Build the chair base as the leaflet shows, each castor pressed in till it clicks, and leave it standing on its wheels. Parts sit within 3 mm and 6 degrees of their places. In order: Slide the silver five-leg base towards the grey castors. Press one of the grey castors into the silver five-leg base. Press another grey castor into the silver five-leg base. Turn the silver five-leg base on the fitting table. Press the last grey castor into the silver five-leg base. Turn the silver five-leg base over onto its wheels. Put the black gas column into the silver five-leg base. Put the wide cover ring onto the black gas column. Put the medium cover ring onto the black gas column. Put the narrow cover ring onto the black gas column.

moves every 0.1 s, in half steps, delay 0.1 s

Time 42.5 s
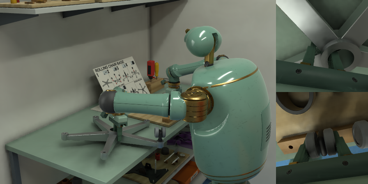C518 R547673707500600500558500581048e617610723 L470680624494600494451503587025e470607556

R486434485499496501500
R457444467497488503500
R432464450496482502500
R417478440496478502500 L500490500
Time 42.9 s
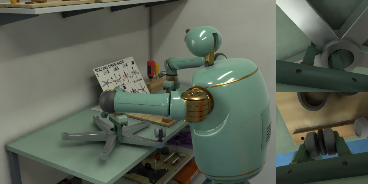C518 R541661703499600499554501584048e613608724 L470680624494600494451503587025e470607556

R416484438497476503500
R416488438497476503500
R414492437496478504500
R414494437496478504500
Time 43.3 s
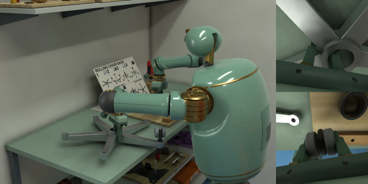C518 R522659690499600496538504592048e591607724 L470680624494600494451503587025e470607556

R419496441496478504500
R435498453496482504500
R457498467499488504500
R479498484
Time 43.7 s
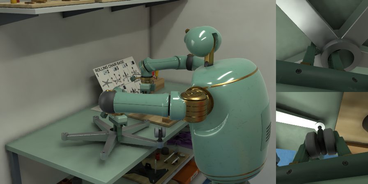C518 R507659679498600493525507597048e572607718 L470680624494600494452503587025e470607556

R496498496499498501500
hold
hold
R503506497
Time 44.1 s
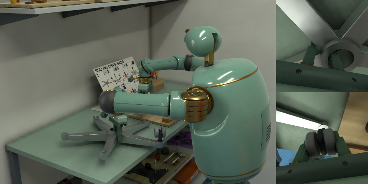C518 R505659678497600492523508597048e569608717 L470680624494600494451503587025e470607556

R504518498
R505534497
R505544497
R504540498
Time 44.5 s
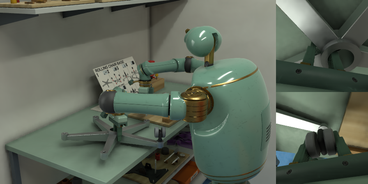C518 R505664677498600492523508597048e570610717 L470680624494600494451502587025e470607556

R503528497
R501520499
R500518497
R499516499
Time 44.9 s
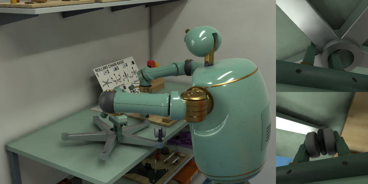C518 R505671677497600492523508597048e570615717 L470680624494600494451503587025e470607556

R499516499501500501500
R501516499
R503518497
R504518498
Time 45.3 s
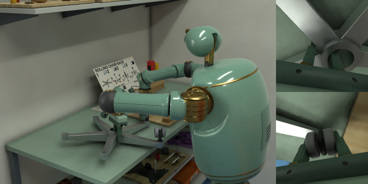C518 R504675677497600493523508597048e569617716 L470680624494600494452503588025e470607556

R504520498
R505524497
R505526497
hold
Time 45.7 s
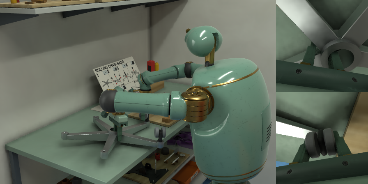C518 R504676677496600493523508597048e570618716 L470680624493600493451503587026e471607557

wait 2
R504512498
R503498500498500496526
R503496500
hold
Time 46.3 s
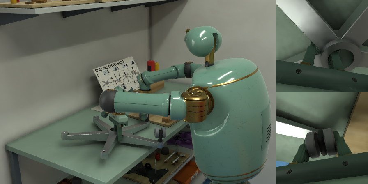C518 R504676677497600493523508597062e569618716 L470680624493600493452503587026e470607557

hold
R503492500
R503478500
R504460501
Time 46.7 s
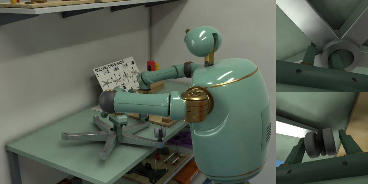C518 R505675677497600493523508597074e569617716 L470680624494600494451503587026e470607556

R507430507
R516412512501502501500 L503488500
R539428529503506500500 L501482499503502500500
R562456550501512499500 L501474499503508500500
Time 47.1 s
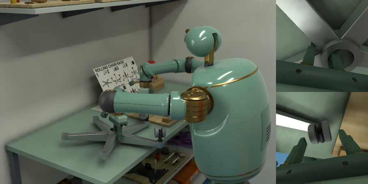C518 R506662678497600493524508597074e571610717 L470680624494600493451503587026e470607557

R577480563501516499500 L497470500503520500500
R583494569503516497500 L496474499503530500500
R585500570504516496500 L493482496503534500500
R585500570503516497500 L490486496503532500500
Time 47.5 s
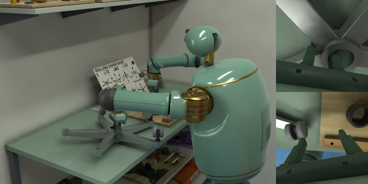C518 R520656691497600495533506594074e588606723 L469677623494600493465504594025e470605556

R585500570503516497500 L490486499501532499500
R585500570503518497500 L492486500503534497500
R585500570503518497500 L492488500503534497500
R585498570503516497500 L490488499501532499500
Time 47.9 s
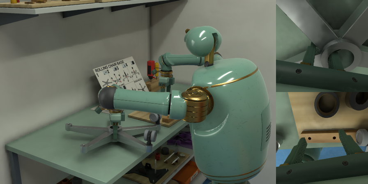C518 R537657706498600497545504589074e609606724 L467677623494600494492506600025e470603556

R583500569504516498500 L492488500501532499500
R580500566504516498500 L493488502503532497500
R565500553503512497500 L492486503503532497500
R543498536503508497500 L492486503501532499500
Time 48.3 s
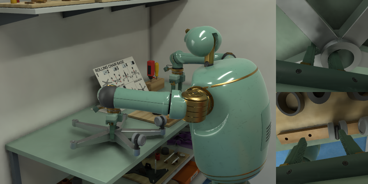C518 R554657721498600499555502583074e628607721 L464677623494600494520507598025e470602556

R522498517 L490488505501532499500
L492488503501532496500
L493488505501532496500
L495490506500532497500
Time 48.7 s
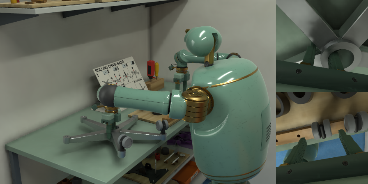C518 R560657726500600500558500581074e632607719 L462677623494600494545508589025e471601557

L495494506500530497500
L498498506501526496500
L499500504501516496500
L501498501
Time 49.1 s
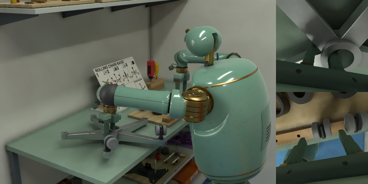C518 R560657725500600500558500581074e632607719 L460678625494600494566508575025e471601558

hold
L504488498501500496500
hold
L501488499501502496500
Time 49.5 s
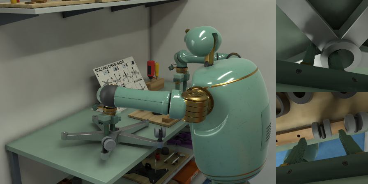C518 R560657725500600500558500582074e632607719 L460679625494600494567508573025e471602559

hold
L504488498500500497500
hold
R503500500
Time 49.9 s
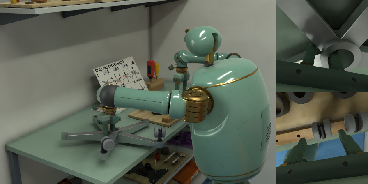C518 R560657725500600500558500582074e632607719 L460680625494600494568508573025e471602559

R503512500 L503488500501502496500
R504526498
R503542497
R504554498
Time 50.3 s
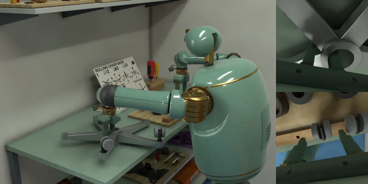C518 R560660726500600500558500582074e632607719 L460680625495600494569508572025e471602559

R505556497
R504548498
R503534497
R503520497
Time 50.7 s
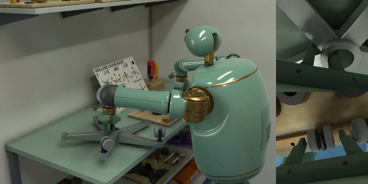C518 R560671725500600500558500581074e632609719 L460680625495600494569508572025e471602559

R503508497
hold
R503498500
R503498500500500500460
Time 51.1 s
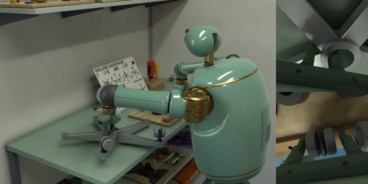C518 R560674725500600500558500581074e632609719 L460680625495600494568508572025e471602559

R503498500500500500460
R501498499500500500460
R501498499500500500490
R503498497500500503490
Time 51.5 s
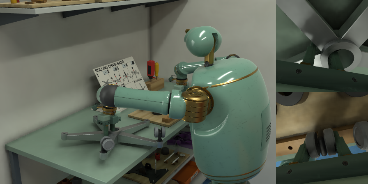C518 R560674725500600500558500581047e632609719 L460680625495600494568508572025e471602559

R503498497500500503490
R501498499500500500500
R503498500
hold
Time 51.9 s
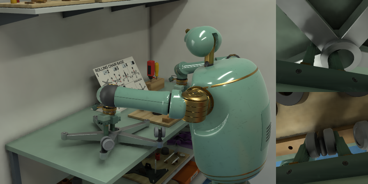C518 R560674725500600500558500581048e632609719 L460680625495600494568508572025e471602559

hold
hold
R501484499
R501468499
R498446493
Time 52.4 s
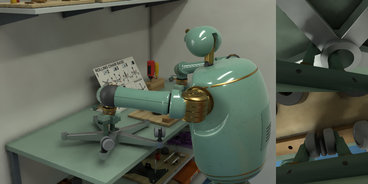C518 R560673725500600500558500582048e632609719 L460680625495600494568508572025e471602559

R489434485500498500500
R462446464499492501500
R437468444496488502500
R425482434496484502500e422496522
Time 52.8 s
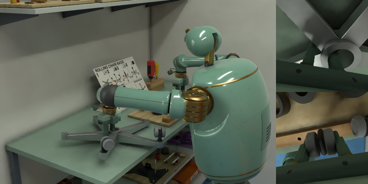C518 R556662722499600500556500583048e629608720 L460679625495600494568508572025e471602559

R422486431497484503500e412492518
R424488429497484503500
R424490429497484503500
R422492431497484503500
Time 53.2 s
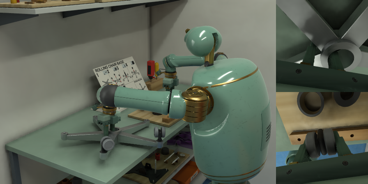C518 R540660708499600498546503589047e611607724 L460680625495600494568508572025e471602559

R422492431497484503500
R422494431497484503500
R422496431497484503500
R424496432497484503500
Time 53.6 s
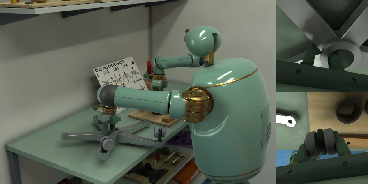C518 R523659693498600496535505594047e590606723 L460680625495600494568508572025e471602559

R427496435497486503500
R443496447497488503500
R462498464499492504500
R483498483499496504500
